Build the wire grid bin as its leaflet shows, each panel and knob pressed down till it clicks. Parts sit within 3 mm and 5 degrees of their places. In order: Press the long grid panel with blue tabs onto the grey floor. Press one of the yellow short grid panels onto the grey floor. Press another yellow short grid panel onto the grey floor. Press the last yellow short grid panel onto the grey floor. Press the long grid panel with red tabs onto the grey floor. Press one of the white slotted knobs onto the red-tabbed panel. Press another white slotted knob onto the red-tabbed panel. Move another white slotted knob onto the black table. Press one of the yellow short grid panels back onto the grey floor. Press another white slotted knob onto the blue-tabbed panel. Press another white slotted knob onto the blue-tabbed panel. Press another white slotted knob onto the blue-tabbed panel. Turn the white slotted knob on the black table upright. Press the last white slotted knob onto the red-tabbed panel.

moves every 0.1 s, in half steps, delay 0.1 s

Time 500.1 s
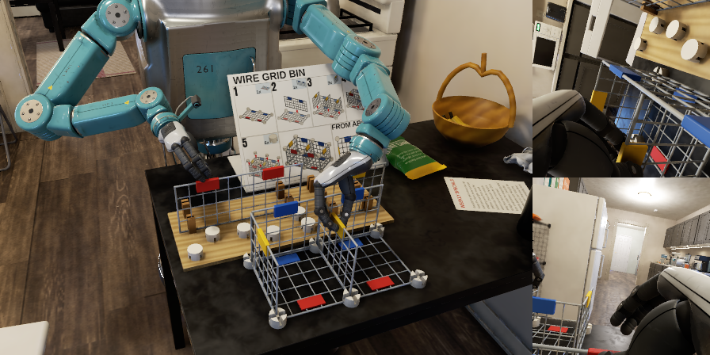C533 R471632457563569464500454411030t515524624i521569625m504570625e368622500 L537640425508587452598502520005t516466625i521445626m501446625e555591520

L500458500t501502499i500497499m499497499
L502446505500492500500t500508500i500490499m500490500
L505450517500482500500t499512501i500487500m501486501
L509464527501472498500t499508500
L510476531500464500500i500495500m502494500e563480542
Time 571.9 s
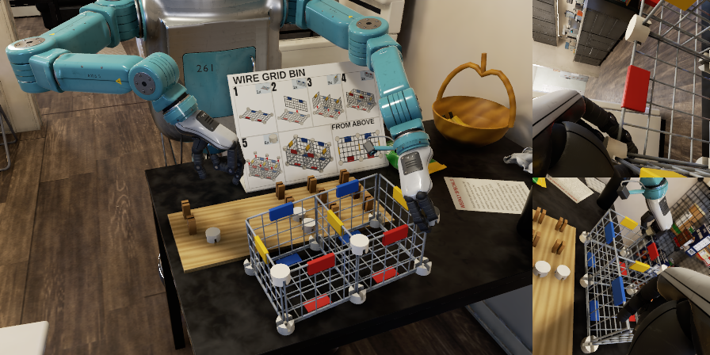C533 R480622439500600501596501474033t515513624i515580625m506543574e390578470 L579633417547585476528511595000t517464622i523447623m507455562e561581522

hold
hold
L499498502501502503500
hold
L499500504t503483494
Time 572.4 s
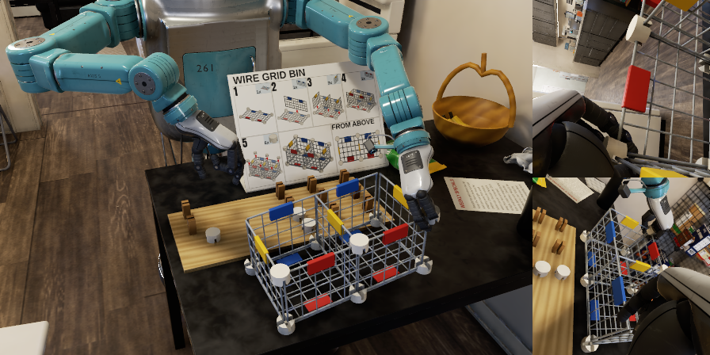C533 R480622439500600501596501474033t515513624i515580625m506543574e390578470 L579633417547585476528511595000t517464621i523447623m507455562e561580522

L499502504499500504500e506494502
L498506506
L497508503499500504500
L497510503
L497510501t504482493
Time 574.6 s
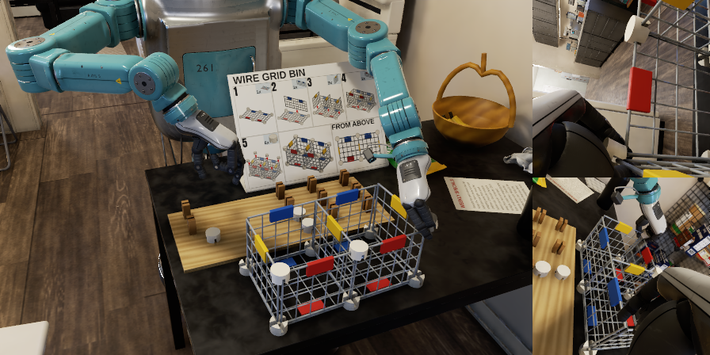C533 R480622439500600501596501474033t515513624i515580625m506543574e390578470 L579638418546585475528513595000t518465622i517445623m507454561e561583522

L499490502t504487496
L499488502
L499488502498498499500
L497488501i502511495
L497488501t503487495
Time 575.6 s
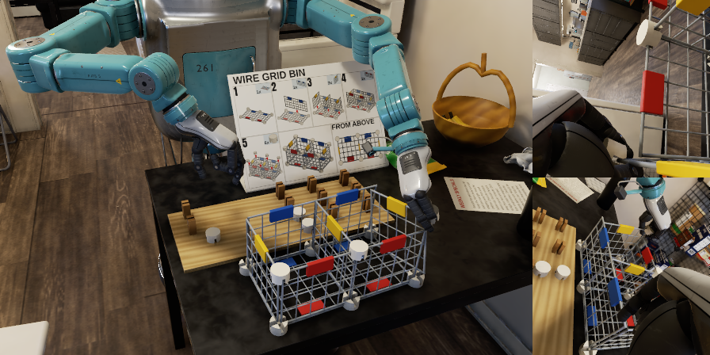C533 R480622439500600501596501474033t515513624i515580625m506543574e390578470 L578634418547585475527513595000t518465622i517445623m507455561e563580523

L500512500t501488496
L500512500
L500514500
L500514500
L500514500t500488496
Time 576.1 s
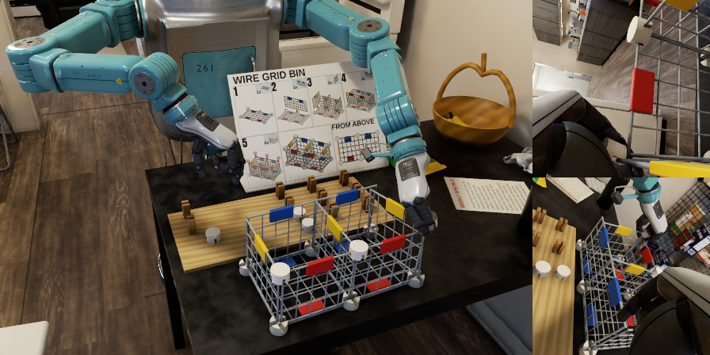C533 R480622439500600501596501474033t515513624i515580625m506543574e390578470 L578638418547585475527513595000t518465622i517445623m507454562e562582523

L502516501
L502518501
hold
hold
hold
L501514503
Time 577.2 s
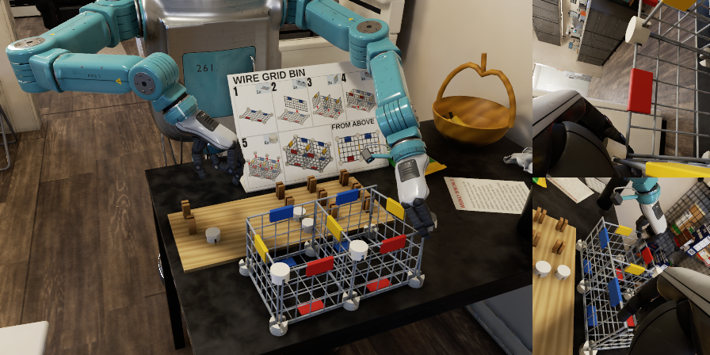C533 R480622439500600501596501474033t515513624i515580625m506543574e390578470 L578638418546585475527514595000t517464622i518445623m507454561e562583523

L502498501
L502496501
Lt499489496
L500496500
hold
L500498500
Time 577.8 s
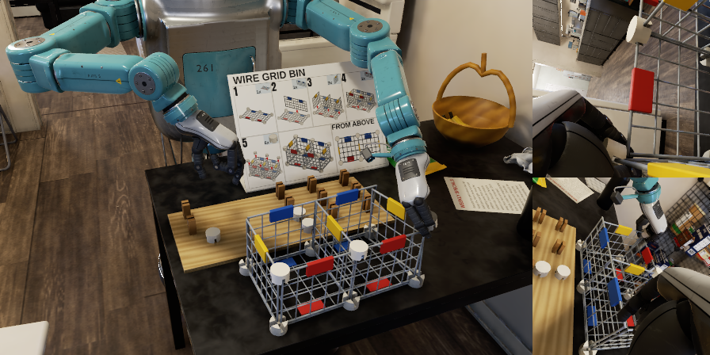C533 R480622439500600501596501474033t515513624i515580625m506543574e390578470 L578637418546585475527513595000t517464622i518445623m507454562e562582523

hold
L500498500
L500496500
hold
L500494500
L500494500
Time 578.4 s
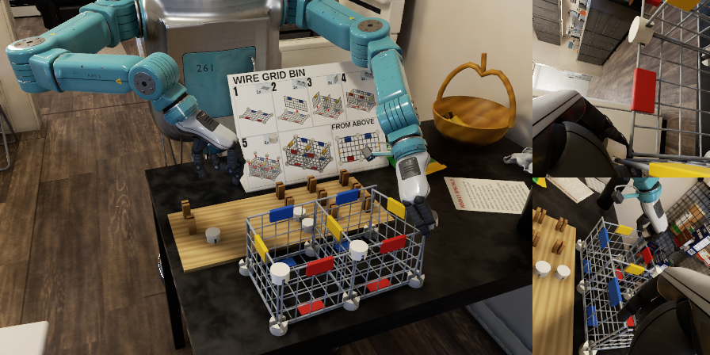C533 R480622439500600501596501474033t515513624i515580625m506543574e390578470 L578637418547585475527513595000t517464622i518445623m507454562e562582523

L500494500t498489496
hold
hold
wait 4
R515502505495494502500t500506500i500494500
R532504512487488506500t500511500i500489500
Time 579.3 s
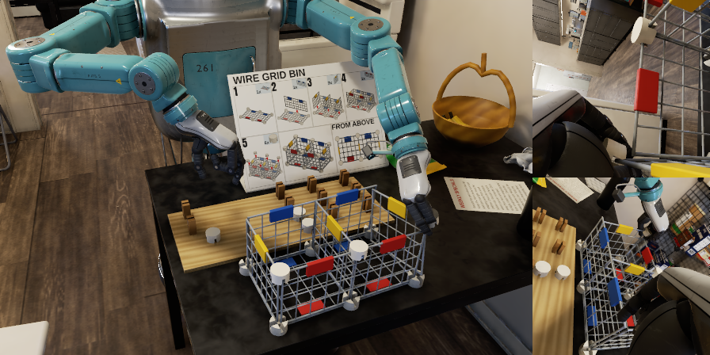C533 R480622439500600501596501474033t515513624i515580625m506543574e390578470 L579636418547585475527513595000t517464622i518445623m507454562e563581523

R548506515480482510500t500512500i500488500
R557508519475478510500t500510500i500488500
R563510521473476509500t500509500i500495500e554488492
R562510523471478509500t500502500i500494500
R562508523472478507500t500503500
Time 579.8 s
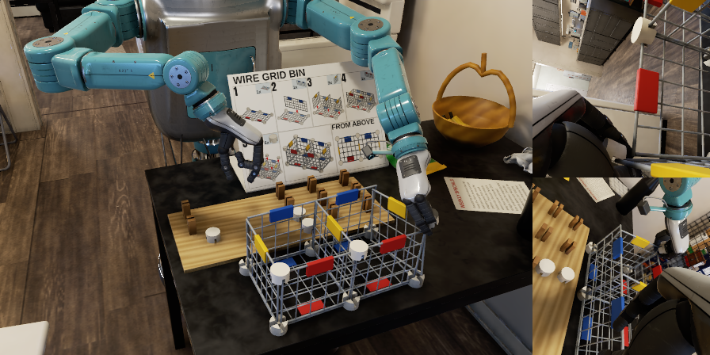C533 R492624442494598483599504489012t515527624i515566626m506543574e401577468 L579636418547585475527513595000t516464622i518445623m507454562e563581523

R564510523472476507500t500500499i500497499 Lt497489496
R564512523471476504500t500509498i501491497m500500499
R564510523470478502500t500500501i500499500m500500501
R562510523470478502500t501506499i501493499m500500499
R562512522470478500500t501512496i502488496m500500497
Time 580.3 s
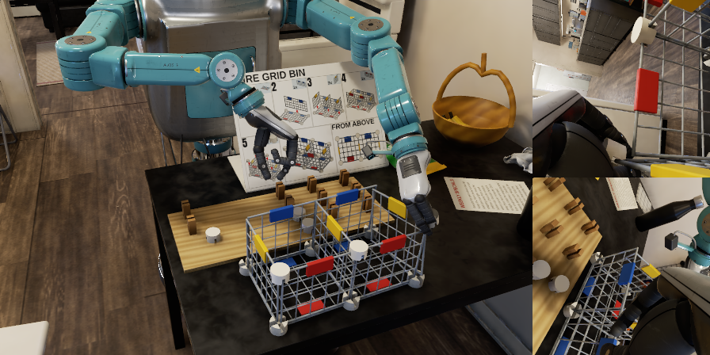C533 R509626447495590456599509508002t515533623i516558624m507543574e416576467 L579636418547585475527513595000t516464622i518445623m507454562e563581523

R564512523469478497500t500499501i500504501m500500501e552504508
R564512523469478497500t499495502m500500502
R562510522470478495500i498510503
R562514522470478494500
R563514521469478491500
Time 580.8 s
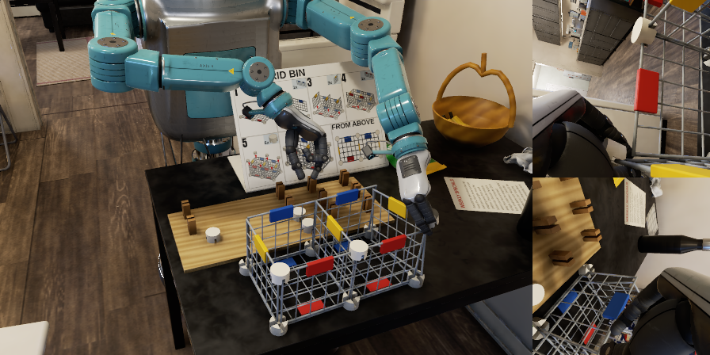C533 R526628452507575434596512524005t515532624i516561625m507543574e429578470 L579636418547585475527513595000t516464622i518445623m507454562e563581523

R563512521470478489500
R563512521471478487500
R563514521471480487500
R563514521473480486500
R559512519476480485500
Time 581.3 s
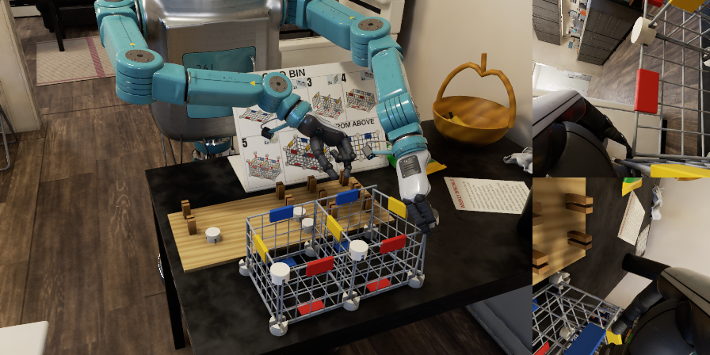C533 R543631457527553420591512539006t515531625i515562626m507543575e439586475 L579636418547585475527513595000t516464622i518445623m507454562e563581523

R548510515479484486500
R535508510485488488500e514542520
R519504507492494493500e504530512
Re501514504
R500500500
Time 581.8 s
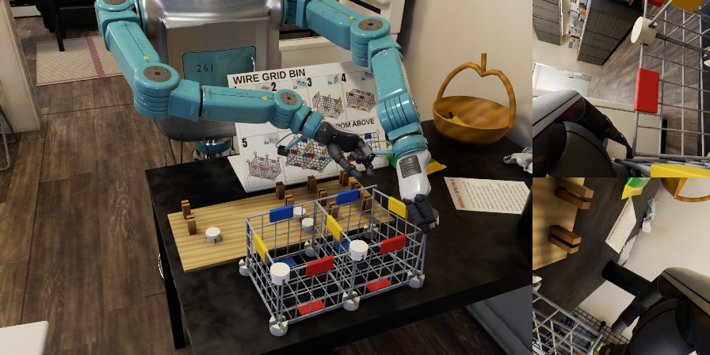C533 R555633461542537417587510548006t515531625i515562626m507543575e444596480 L579636418547585475527513595000t516464621i518445623m507454562e563581523

hold
hold
R501500496
R503500492
R505500491e502506505
R506500489e502508505
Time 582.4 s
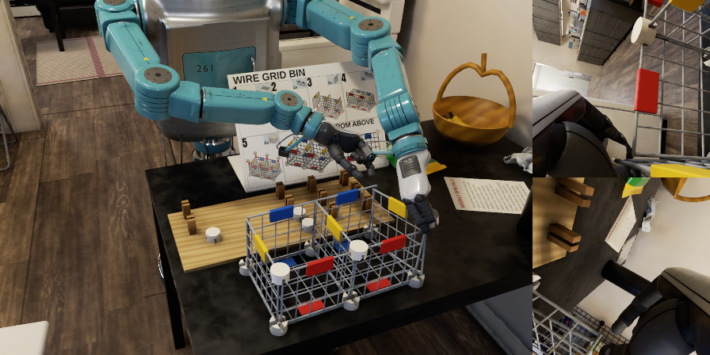C533 R555633460542536417587509548006t515531625i515562626m507543575e444596480 L579636418547585475527513595000t516464621i518445623m507454562e563581523

R506500489e502506505
R506500489e503504503
R505500491e503504503
R505500491
R506500489
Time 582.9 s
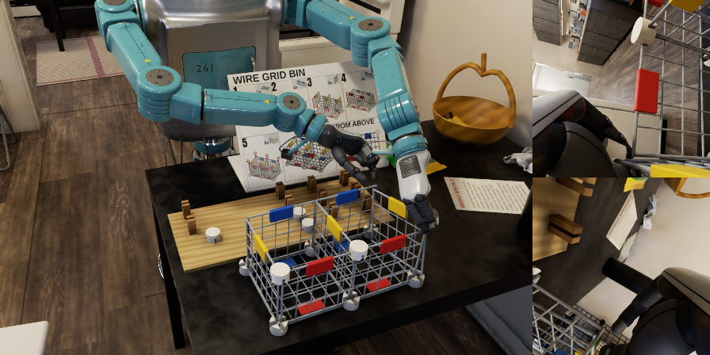C533 R557633457542536417587510548006t515531625i515562626m507543575e445598481 L579636418546585475527513595000t516464621i518445623m507454562e563581523

R506500489
R506500489
R504500489
R504500489
R503504491
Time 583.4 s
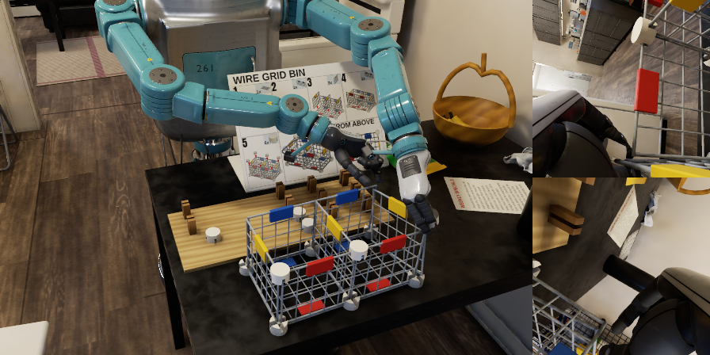C533 R558633455542536417587509548006t515531625i515562626m507543575e447597482 L579636418547585475527513595000t516464621i518445623m507454562e563581523

R505504491
R505506491
R505504491
R503506491
R506504489
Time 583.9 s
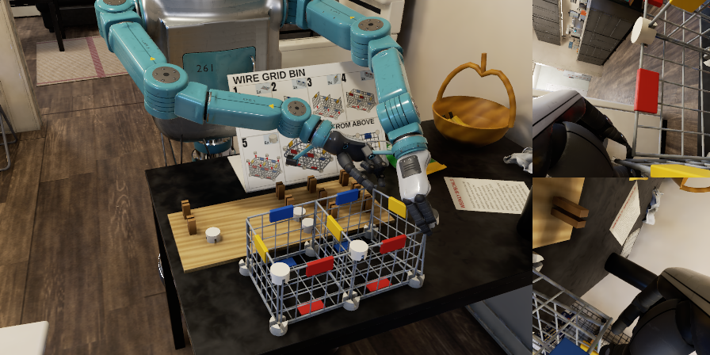C533 R559634452542536417587509548006t515531625i515562626m507543575e449597483 L579636418547585475527513595000t516464621i518445623m507454562e563581523

R506504489
R505504491
R503504491
R503506491
R506504489
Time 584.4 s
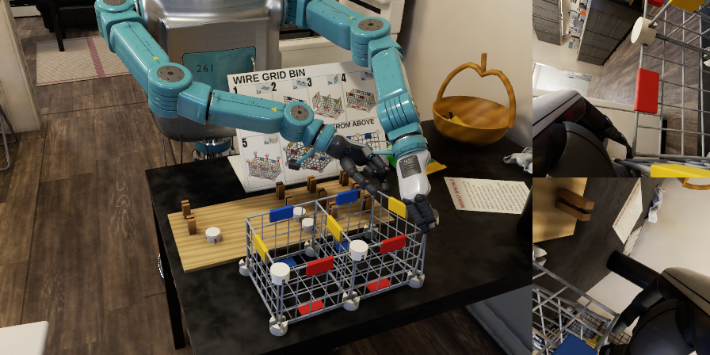C533 R561635449542536417587510548006t515531625i515562626m507543575e450597484 L579636418547585475527513595000t516464621i518445623m507454562e563581523

R505506491
R505504491
R503504492
hold
R501500498
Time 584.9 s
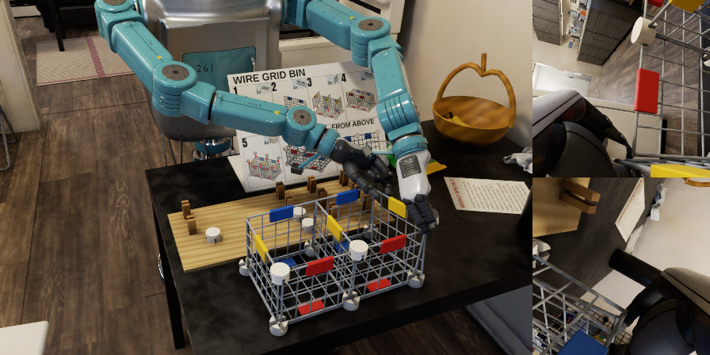C533 R562636447542536417587509548006t515531625i515562626m507543575e453597485 L579636418547585475527513595000t516464621i518445623m507454562e563581523

hold
hold
L500498500497500503500
L500498500495500507500
L499498502495502509500
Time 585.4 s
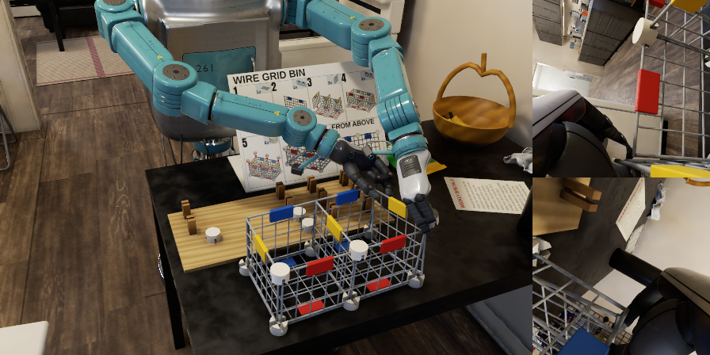C533 R562636447542536417587509548006t515531625i515562626m507543575e453597486 L578636418545585474526515595000t516465621i518445623m507454562e563581523

L499500502495502509500
L502500501495502509500
L500500500497502508500e503496503
hold
hold
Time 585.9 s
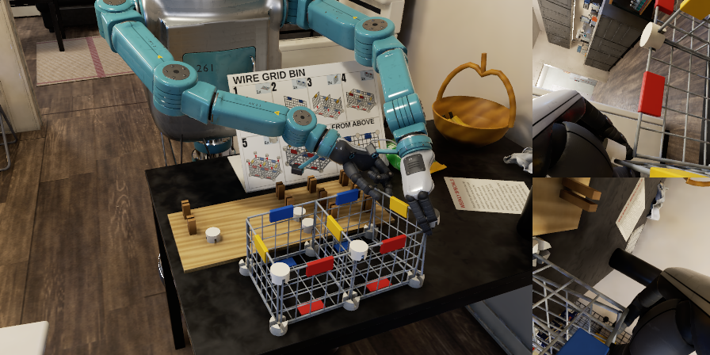C533 R562636447542536417587509548006t515531625i515562626m507543575e453596486 L578636418539587470527520594000t515465622i518445623m507454562e565582525

L500500500499500502500
hold
hold
R502500501t500504500i500496500
R503500503t500507500i501494500
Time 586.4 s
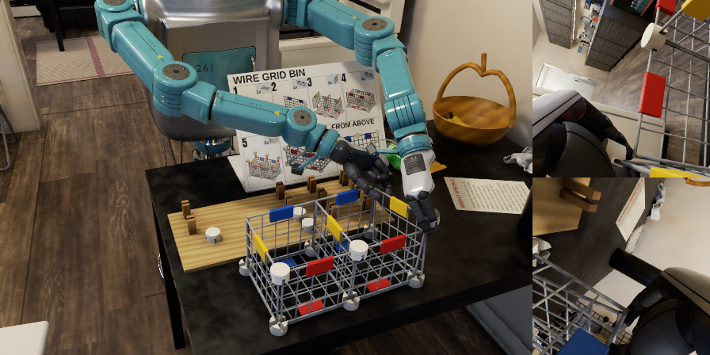C533 R562636447542536417587509548006t515531625i515562626m507543575e453596486 L578636418538587470526521594000t515465622i518445623m507454562e565582525

R505500504i501493500
R506500502t500506499i500499499
Rt500505500
Rt500505500
Rt500503500i500499500
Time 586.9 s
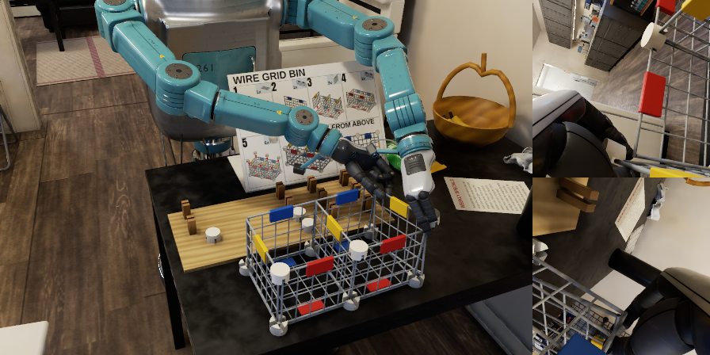C533 R563636447542536417587510548000t515540625i516559625m507543575e454596487 L579636418538587470526521594000t515465622i518445623m507454562e565582525

Rt501505498i501493499m500500499
Rt501509496i502487496m500500497
Rt502513494i503483494
Rm500500497
Rt501514494m500500497
R499500502m500500497
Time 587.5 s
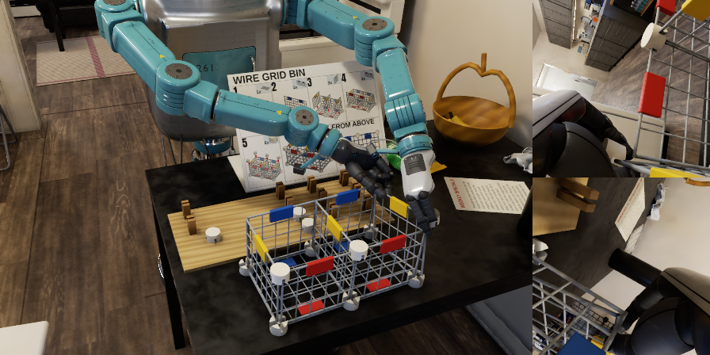C533 R563636447542536417587509548000t516542624i516556625m507543572e454596487 L578636418538587470526521594000t515465622i518445623m507454562e565582525

Rm500500497
Rm500500497
L500498500
Rm500500497 L501498498
L502498494
Rm500500497 L503498492
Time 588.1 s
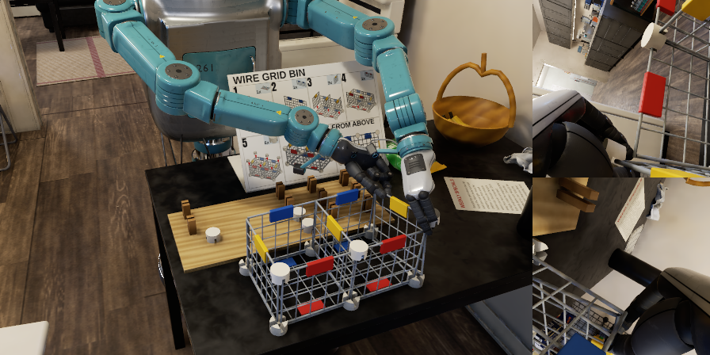C533 R563636447542536417587509548000t516542624i516556625m507544567e454596487 L579636418538587470526521594000t515465622i518445623m507454561e565582525

L503498492
L505498493t500485495i501513495
Rt501514495m500501498 L502498494
L502500494
L504500495
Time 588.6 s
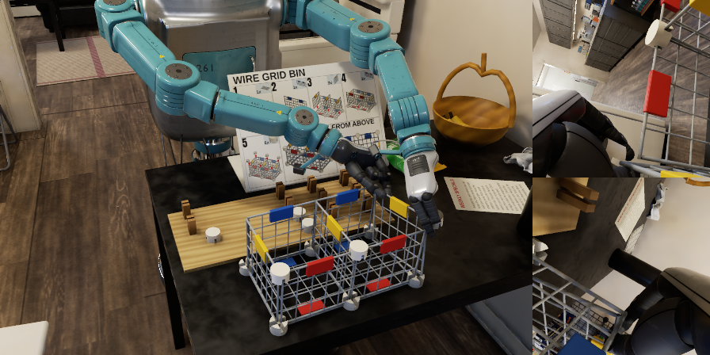C533 R563636447542536417587509548000t516542624i516556625m507544564e454596487 L579635416538587470526521594000t515464621i518446623m507454561e562583523

L504498495t499488497i500510496
L502498494t499492498i500507498
hold
hold
Li501509496
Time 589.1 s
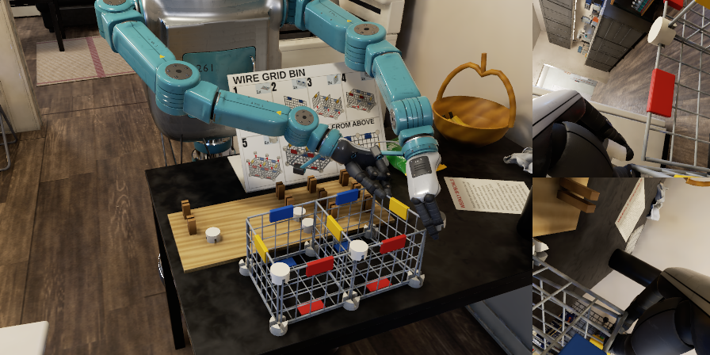C533 R563637447542537417587509548000t516542624i516556625m507545562e454597487 L580635415538587470526521594001t515465622i517444624m507454562e559584521

hold
L500498500
L502486501
L506472502
L507464505
L508464507
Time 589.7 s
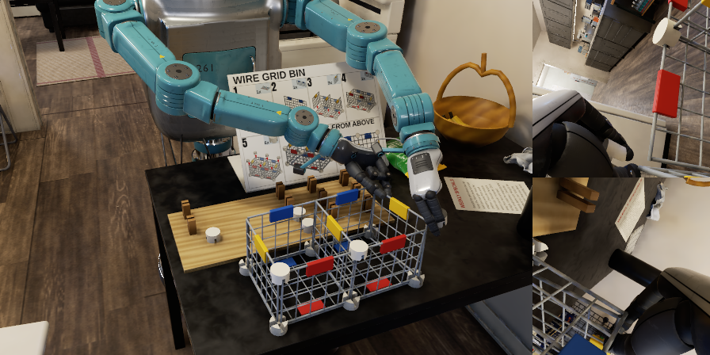C533 R563637447542536417587509548000t516542624i516556625m507545562e454596487 L581633415538587470526521594000t515465622i517445623m507454562e560582522

L516480527499506502500
L527494550499510504500
L534506572500514506500t498490497i501510496
L534510583501516509500t499488496i502512495
L531516586501516509500t499486495i502514494e571504585
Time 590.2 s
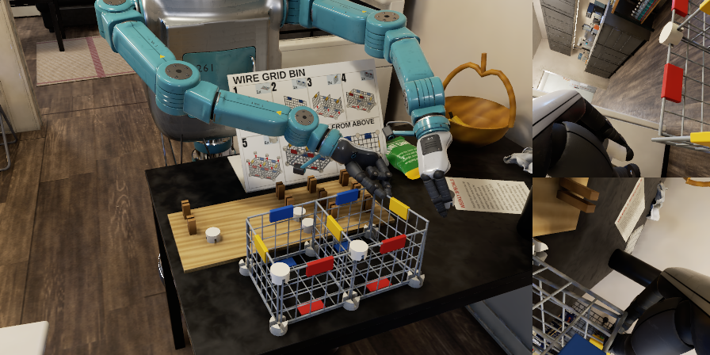C533 R563637447542536417587509548000t516542624i516556625m507545562e454596487 L586628424535588467532522592000t514465622i517445623m507454562e574579532

L528520587501516509500t500485495i502515494e560508581
L524526587501518509500i502514494e550514584
L519530588500518511500
L513534588501516509500
L509536586503516510500
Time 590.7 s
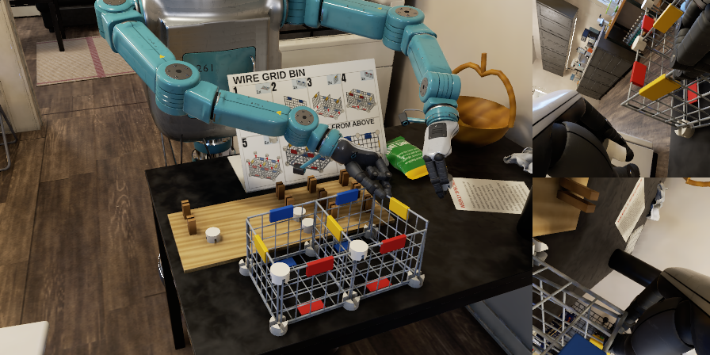C533 R563637447542536417587509548000t516542624i516556625m507545562e454597486 L592634446523590463543525587000t514465622i517445623m507454561e589582554

L505538585503516510500
L502542584501516509500
L496544582502516507500
L493546578502516507500
L492548576504514508500
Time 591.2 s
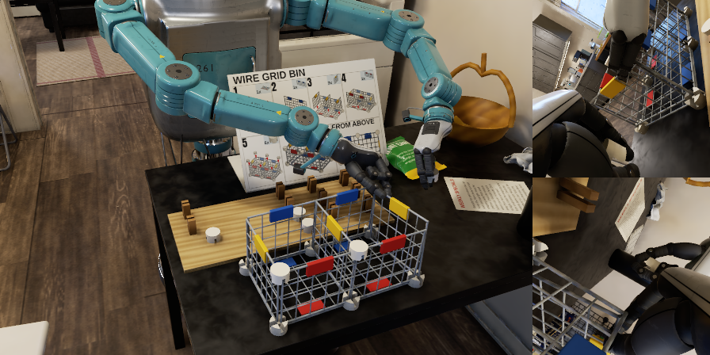C533 R563637447542536417587509548000t516542624i516556625m507545562e454597486 L592644468511592462553527581000t514465622i517445623m507454561e594588573

L491548571504512508500
L492546552502510505500t499491498i501508497e500510530
L493544531501506503500t499492498e497510514
L495542513e496516501
L498542506e494522494
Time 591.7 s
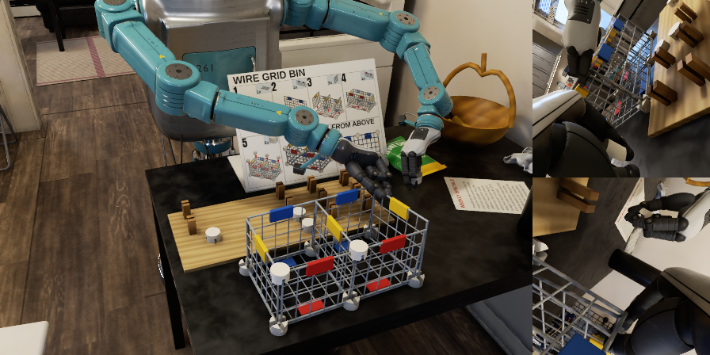C533 R563637447542536417587509548000t516542624i516556625m507545562e454596487 L590656483503593463559528576001t514466622i517445624m507454562e594592583

L500538500e495520492
L500532500
L500526500
L502520501
L500512500
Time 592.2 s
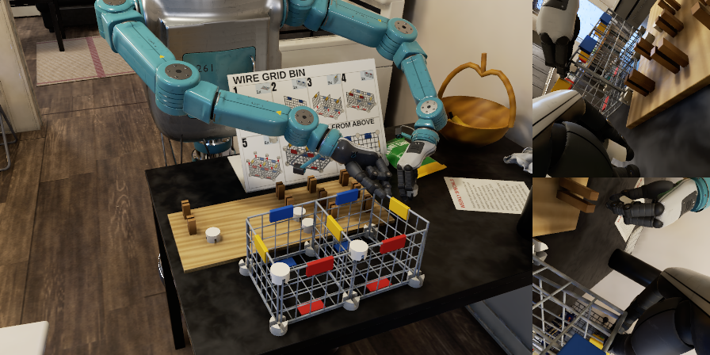C533 R563636447542536417587509548000t516542624i516556625m507545562e454597486 L589665484503593463559528576001t514465622i517445624m507454562e593597582

hold
L500500500
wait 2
L500498500t500495499i500504499m500500501
L500496500t500499500i500501500
L500494500t500501500i500499500
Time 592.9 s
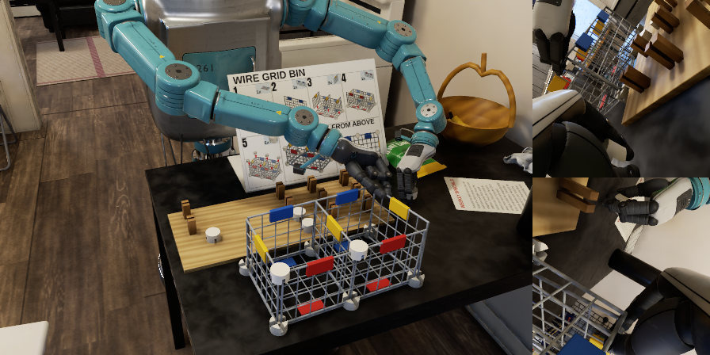C533 R563636447542536417587509548000t516542624i516556625m507545562e454597486 L589667484503593463559528576001t514466622i517445624m507454562e593598581

L500494500t500501500i500499500
Lt500502500i500499500
L500496500t500503500i500498500
L500494500t500511501i499488500m500502504
L500494500t501518501i499479500m500501504
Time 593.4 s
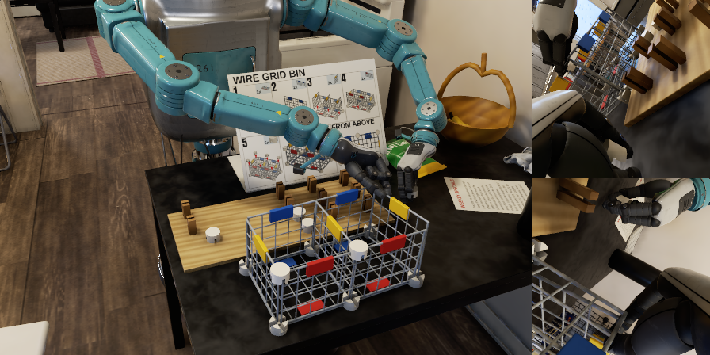C533 R563636447542536417587509548000t516542624i516556625m507545562e454597486 L589666484503593463559528576006t514469623i517442625m507454562e593597582

L500496500t501516501m500502508
L500496500t501509501i499489501m500501507
L500496500m500500506
L500494500t500501500m499500504
Rt502513495i503485494 L500484500
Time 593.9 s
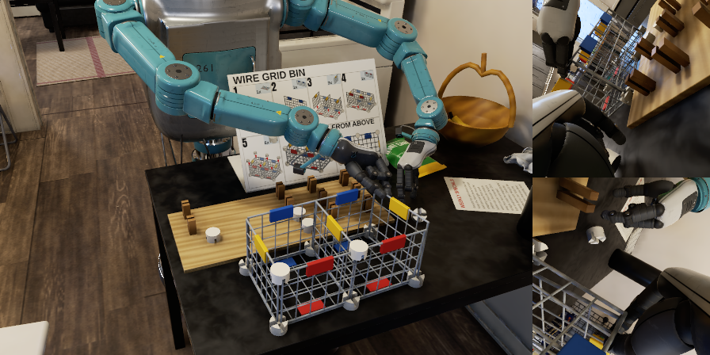C533 R563636447542536417587509548000t516542624i516556625m507545562e454597486 L589665484503593463559528576033t515486624i516420626m507457572e593597582

L500472500i500499500
L500464500
L500462500
L500464500
L499470502
